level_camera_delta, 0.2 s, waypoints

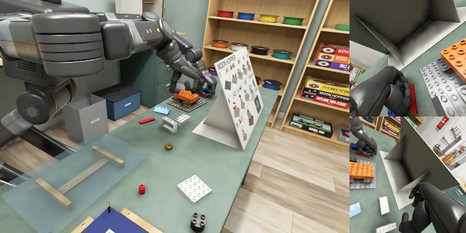R 59 276 658, 1 100 -1, 99 0 17, 24, tips 17 19 106, 16 74 108, 6 43 74, -10 40 66, -22 39 59. L 196 412 973, 0 100 -1, -87 0 50, 0, tips 18 -39 105, 20 -49 106, 7 -44 67, -10 -42 60, -22 -40 54. Base. Camera 1173, 4 49 87, 100 -8 0

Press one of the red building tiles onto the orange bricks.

R500500500500500500499t500500500i500500500m500500499r500500500l501500499 L511505494501500500500t500496499i500501500m500501498r500499498l500499499 B500500500
